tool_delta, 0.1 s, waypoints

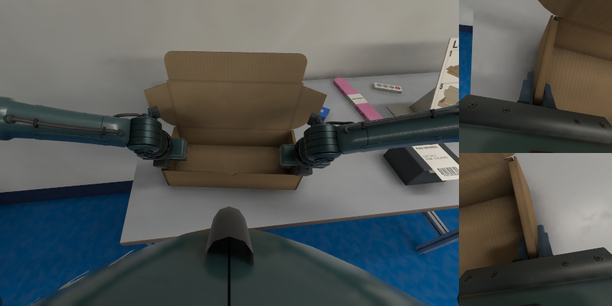R 179 479 360, 2 90 43, 100 0 -4, 9. L -161 474 382, 2 89 46, 100 0 -4, 9. Base. Head 0 50. Camera 501, 0 77 64, 100 0 0

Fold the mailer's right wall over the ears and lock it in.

R500499500500501500517 L498501500500499501517 B500500500 E499499
